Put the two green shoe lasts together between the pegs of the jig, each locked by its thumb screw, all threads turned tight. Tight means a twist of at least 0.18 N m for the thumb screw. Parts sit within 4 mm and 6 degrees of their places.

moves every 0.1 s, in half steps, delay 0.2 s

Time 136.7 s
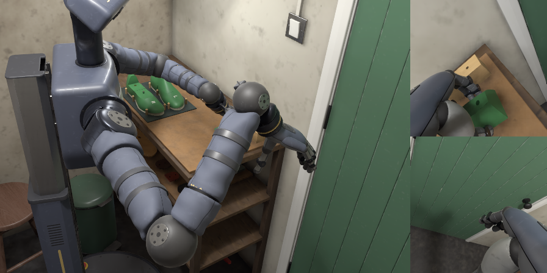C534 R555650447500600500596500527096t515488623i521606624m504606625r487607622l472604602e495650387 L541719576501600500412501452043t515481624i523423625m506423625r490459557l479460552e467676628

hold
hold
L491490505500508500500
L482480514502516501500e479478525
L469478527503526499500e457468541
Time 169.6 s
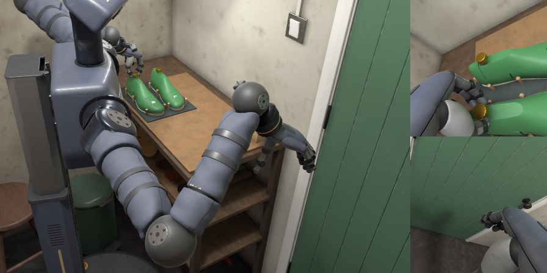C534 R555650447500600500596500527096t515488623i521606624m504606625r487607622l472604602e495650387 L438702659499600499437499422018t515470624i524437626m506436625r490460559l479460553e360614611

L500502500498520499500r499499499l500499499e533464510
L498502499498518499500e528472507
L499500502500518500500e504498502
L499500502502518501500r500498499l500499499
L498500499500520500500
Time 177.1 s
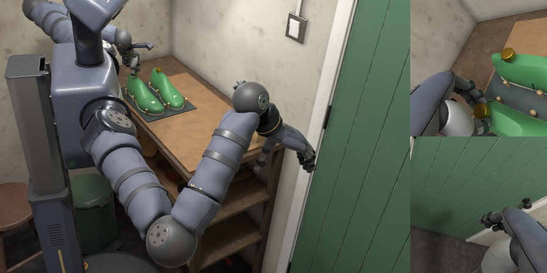C534 R555650447500600500596500527096t515488623i521606624m504606625r487607622l472604602e496650387 L438702660499600500482500402019t516470624i524436626m506437625r490460561l479460555e363623619

L500502500499570497500l500500498
L500500500501546498500e535438502
L500500500500524500500i498510497r500499498l500499498e522468504
L500500500498514499500
L500500500498512499500
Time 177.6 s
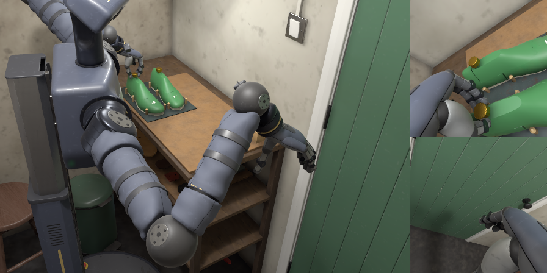C534 R555650447500600500596500527096t515488623i521606624m504606625r487607622l472604602e495650387 L438702659500600500427500432018t516470624i525437626m506438625r490460558l479460553e364606611

L500500500500512500500t501486496m500506498r499499499l500499499e556446514
L498500499500514500500
L500500500500514500500
L502502501502514501500r500498499
L500502500500514500500
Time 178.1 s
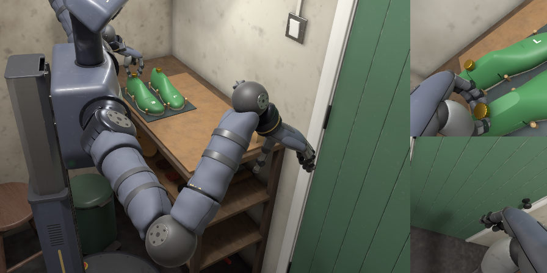C534 R555650447500600500596500527096t515488623i521606624m504606625r487607622l472604602e496650387 L437702659500600500419500441018t516470624i524437626m506438625r490459556l478458551e380592615

L498500499498512499500
L498500499500512500500
L500502500500514500500
L500502500500514500500
L498500499500512500500
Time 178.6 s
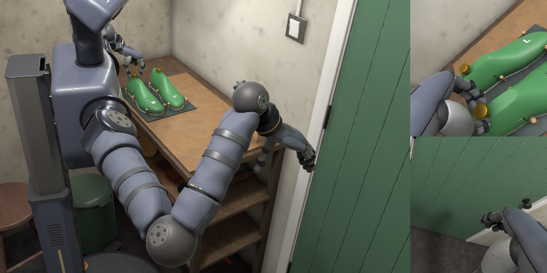C534 R555650447500600500596500527096t515488623i521606624m504606625r487607622l472604602e496650387 L438702660500600500412500452018t516471624i524437626m506438625r490457555l478458550e395585618

L498500499500512500500
L500502500500516500500
L502502501500544500500
L502502501500582500500
L500502500500602500500
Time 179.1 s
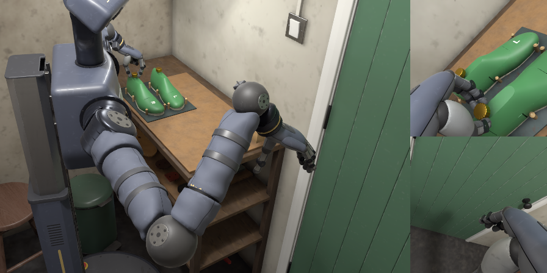C534 R555650447500600500596500527096t515488623i521606624m504606625r487607622l472604602e496650387 L438702660500600500405500467018t516471624i524437626m506438625r490457555l478458550e401584620

L498502499500608500500
L498502499500610500500
L497502501500610500500
L499502502500610500500e539534530
L501502503500608500500
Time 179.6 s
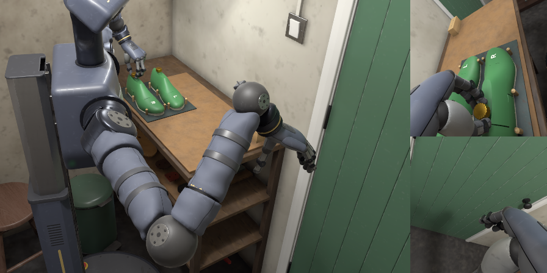C534 R555650447500600500596500527096t515488623i521606624m504606625r487607622l472604602e496650387 L438702660500600500421500561018t516471624i524437626m506438625r490457555l478458550e413591630

L502502501500608500500
L501502503500608500500
L501502503500592500500e538504503
L500502500500566500500
L500502500500538500500e502500501
